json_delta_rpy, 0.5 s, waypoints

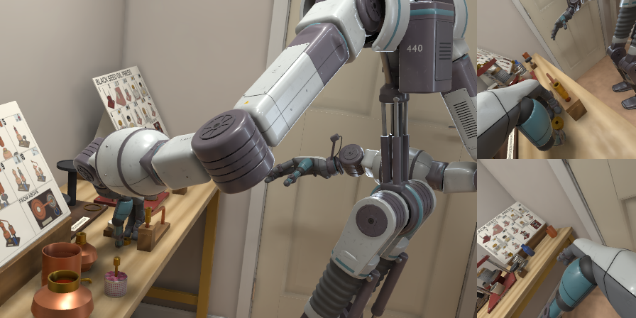R 390 -166 68, 37 83 -42, 87 -46 -16, 119, tips 21 -14 152, 30 130 154, 6 130 154. L 411 458 15, 0 0 -100, -35 94 0, 38, tips 21 -29 153, 34 -87 155, 9 -87 155. Base. Camera -663 1419 634, 59 -76 -26, -77 -63 11

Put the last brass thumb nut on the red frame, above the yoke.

{"right": {"position": {"x": 0.3, "y": -0.1, "z": 0.4}, "thumb": {"thumb_x": -0.1, "thumb_y": 0.1, "thumb_z": 0.0}, "index": {"index_x": 0.0, "index_y": -0.1, "index_z": 0.0}, "middle": {"middle_x": -0.1, "middle_y": -0.1, "middle_z": 0.0}}, "left": {"position": {"x": 0.0, "y": -0.2, "z": -0.5}, "grip": 0.23, "thumb": {"thumb_x": 0.0, "thumb_y": -5.0, "thumb_z": 0.0}, "index": {"index_x": 0.0, "index_y": 6.0, "index_z": 0.0}, "middle": {"middle_x": 0.0, "middle_y": 6.1, "middle_z": 0.0}}, "base": {"forward": -0.2, "left": -0.1, "turn_left": 0.0}}
